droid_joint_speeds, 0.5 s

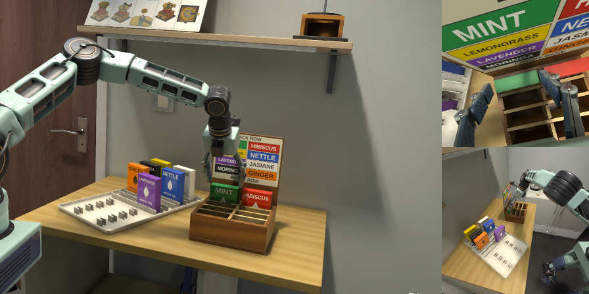R joints 13 58 -67 84 -98 -66 -81, 508 -477 157, 45 -13 -89, -25 -97 2, 90. Torso joints 374. Base. Camera -654 -468 503, 98 1 -21, 3 -100 8

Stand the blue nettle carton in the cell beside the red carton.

[-0.46, -0.10, -0.22, 0.27, -0.07, 0.12, 0.38, 0.26, 0.002, 0.000, 0.000, 0.000]
